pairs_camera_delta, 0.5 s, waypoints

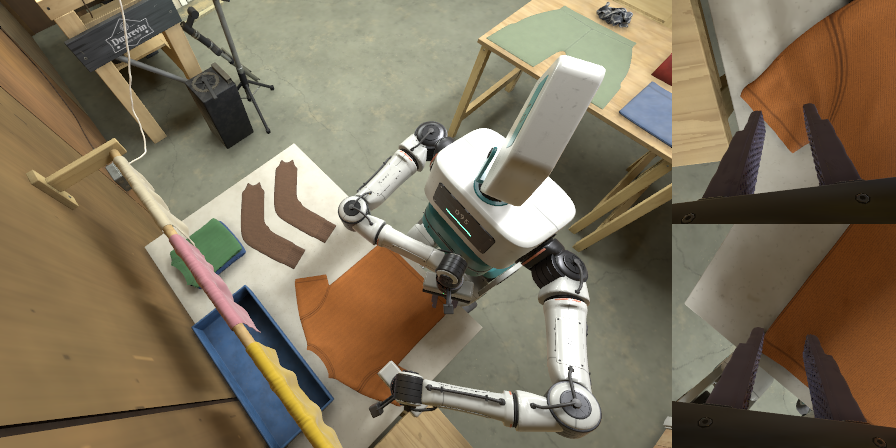R 336 255 1075, 17 55 82, -92 -20 33, 40. L 171 467 979, 4 42 91, -65 -67 35, 39. Base. Camera 1152, -4 -42 -91

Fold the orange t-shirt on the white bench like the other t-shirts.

R: position x=+9 y=-2 z=+11 rotation rx=+5.9 ry=+3.3 rz=+13.3 grip=-3 | L: position x=+6 y=+8 z=+7 rotation rx=-0.5 ry=-5.2 rz=-11.2 grip=-5 | base forward=+0 left=+0 turn_left=+0.0
